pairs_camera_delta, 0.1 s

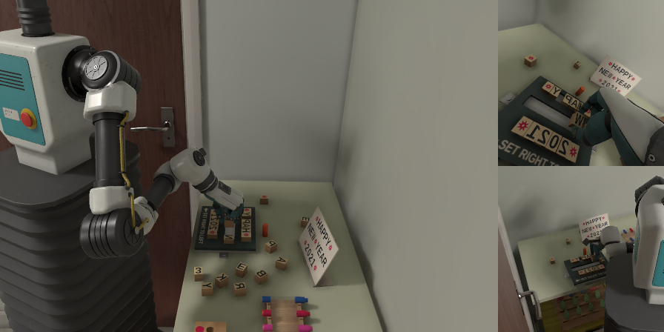R -56 153 1217, -3 84 54, 100 3 1, 12, tips 15 28 124, 15 65 125, 6 45 63, -10 42 56, -22 42 51. Base. Camera 1583, 2 -89 -46

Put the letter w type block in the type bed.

position x=+1 y=+3 z=+2 grip=-12 thumb thumb_x=+1 thumb_y=+14 thumb_z=-4 index index_x=+2 index_y=-14 index_z=-4 middle middle_x=+0 middle_y=+0 middle_z=+0 ring ring_x=+0 ring_y=+0 ring_z=+0 little little_x=+1 little_y=-1 little_z=+0 | base forward=+0 left=+0 turn_left=+0.0
